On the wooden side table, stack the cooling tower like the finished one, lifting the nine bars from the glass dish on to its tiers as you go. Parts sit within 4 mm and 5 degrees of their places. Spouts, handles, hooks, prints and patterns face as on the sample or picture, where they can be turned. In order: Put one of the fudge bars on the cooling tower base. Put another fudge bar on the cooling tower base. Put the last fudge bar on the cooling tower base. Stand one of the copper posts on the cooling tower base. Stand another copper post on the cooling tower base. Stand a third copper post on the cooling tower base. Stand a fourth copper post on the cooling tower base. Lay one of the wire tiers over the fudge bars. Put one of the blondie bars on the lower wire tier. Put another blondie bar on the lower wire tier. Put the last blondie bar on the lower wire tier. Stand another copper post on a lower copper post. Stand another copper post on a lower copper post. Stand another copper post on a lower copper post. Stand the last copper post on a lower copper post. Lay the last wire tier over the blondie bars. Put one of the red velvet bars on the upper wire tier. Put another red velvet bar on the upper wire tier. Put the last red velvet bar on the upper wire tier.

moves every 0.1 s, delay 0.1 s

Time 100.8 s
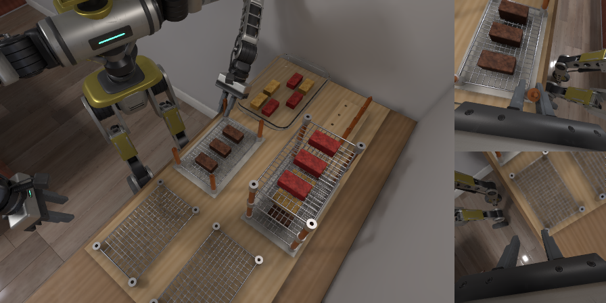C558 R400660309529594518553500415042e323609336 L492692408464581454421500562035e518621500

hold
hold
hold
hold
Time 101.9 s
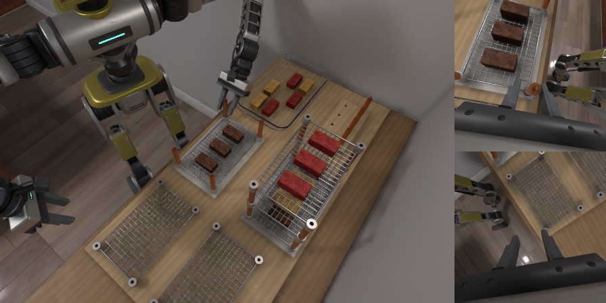C558 R401663307531594516546500411042e323609336 L495689412464581454421500561035e515620505

R507520485501516497500 L515465520502501499500e479498524
R507521484501517496500 L509458513504501498500e487501515
R507521486501517496500 L501458502505500496506e499503501
R505523489501517496500 L487472483506500496500
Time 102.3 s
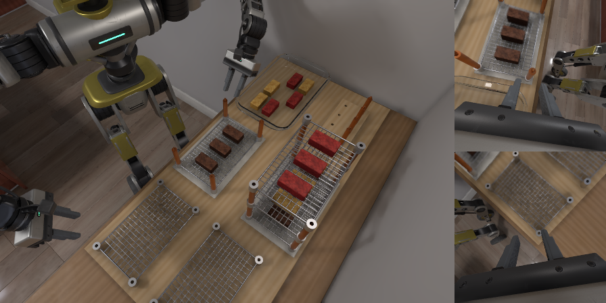C558 R405672300540591509522500402042e324612335 L499672417468585458421500562037e509619512

R503525492501517496500 L475488467506500496500
R503526494500517497500 L470497460506500496500
R502526496500517497500 L469500460506500495500
R501525497499517496500 L469500460506500495500e531497426
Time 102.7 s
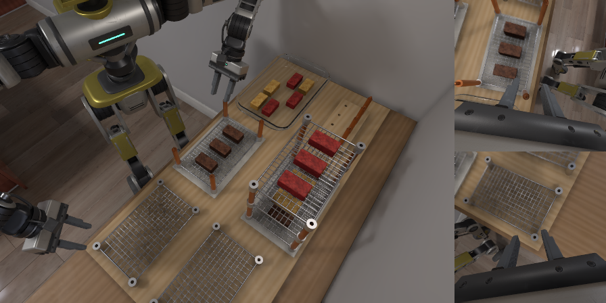C558 R406683297545589498496500400042e322615336 L487669401474591467421500562041e525620488

R500526497499516496500 L469501459506500496500e521494421
R500528497500514497500 L470501459506500496500e512492421
R500529498500511498500 L470501460505500496500
R501523499499506499500 L469500460505500496500
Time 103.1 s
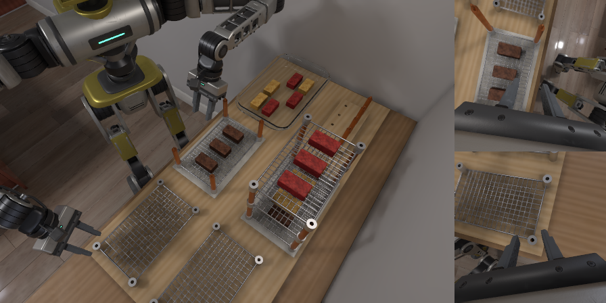C558 R406696296548587488474500403042e322618336 L473669383480595476421499562041e530617453

R500517500 L469500460505500496500
R500510500 L469501460505500495500
R500503500500500500500 L469501461506500495500
R500500500 L469503461506500496500
